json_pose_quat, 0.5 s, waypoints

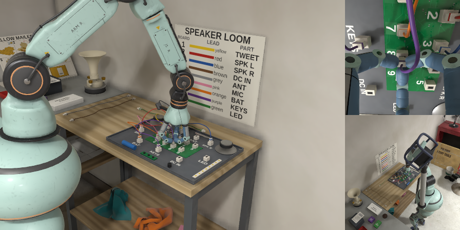R 408 -184 32, -1 11 -99, 89 -45 -5, 7, tips 0 -14 133, 11 7 133, -6 3 128. Base. Camera -412 -900 603, 69 61 -39, 67 -74 2
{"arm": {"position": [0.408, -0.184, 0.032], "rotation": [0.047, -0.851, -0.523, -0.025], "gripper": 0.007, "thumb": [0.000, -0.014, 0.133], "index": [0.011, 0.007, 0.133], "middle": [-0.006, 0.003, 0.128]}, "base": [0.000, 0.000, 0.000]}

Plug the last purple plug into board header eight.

{"arm": {"position": [0.407, -0.185, 0.030], "rotation": [0.043, -0.857, -0.513, -0.023], "gripper": 0.000, "thumb": [0.000, -0.003, 0.125], "index": [-0.003, -0.004, 0.121], "middle": [0.000, 0.000, 0.124]}}
